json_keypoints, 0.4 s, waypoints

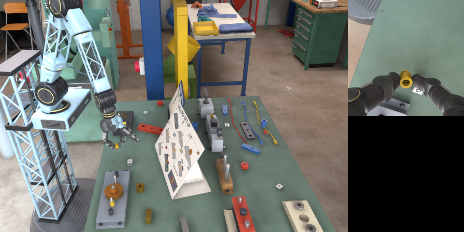R 446 -160 103, 6 3 -100, 83 56 6, 14, tips 0 -20 176, 30 105 171, 0 17 178, -30 109 169. Base. Camera 958 -1433 1103, -13 84 -53, 99 14 -2
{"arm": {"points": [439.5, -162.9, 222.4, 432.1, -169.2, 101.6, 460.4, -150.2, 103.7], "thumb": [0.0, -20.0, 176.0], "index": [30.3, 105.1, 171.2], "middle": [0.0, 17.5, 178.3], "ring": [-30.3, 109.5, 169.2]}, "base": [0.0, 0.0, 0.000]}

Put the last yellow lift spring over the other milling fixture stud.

{"arm": {"points": [478.7, -308.5, 259.1, 476.8, -310.8, 138.7, 494.9, -302.2, 140.0], "thumb": [0.0, -15.4, 174.4], "index": [30.3, 105.0, 171.3], "middle": [0.0, 9.9, 175.6], "ring": [-30.3, 114.0, 165.8]}}
